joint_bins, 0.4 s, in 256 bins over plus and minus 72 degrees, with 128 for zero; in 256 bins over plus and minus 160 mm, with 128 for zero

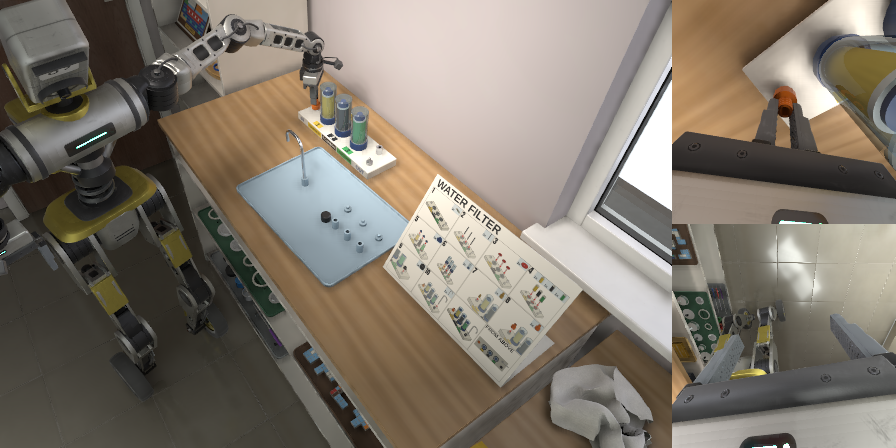R joints -12 112 32 132 -61 89 -129, 288 -283 298, 0 0 -100, 0 -100 0, 110. L joints 72 105 -119 43 -50 65 -42, 51 773 75, 0 0 -100, 52 -85 0, 16. Torso joints 451. Base. Camera 1129 -305 1111, -45 50 -74, 74 67 0

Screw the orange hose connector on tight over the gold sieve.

128 128 128 128 128 128 128 255 134 128 126 126 125 130 61 18 128 128 128 128
